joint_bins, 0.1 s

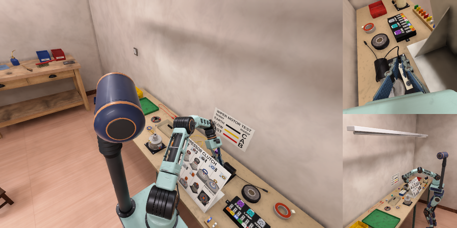R joints -38 63 -25 69 -15 77 126, 560 58 125, -14 -69 -71, -99 17 4, 12. Torso joints 394. Base. Camera -166 -258 1048, 52 62 -59, 79 -62 5

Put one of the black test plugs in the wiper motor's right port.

129 131 128 126 129 127 129 0 128 128 128 128
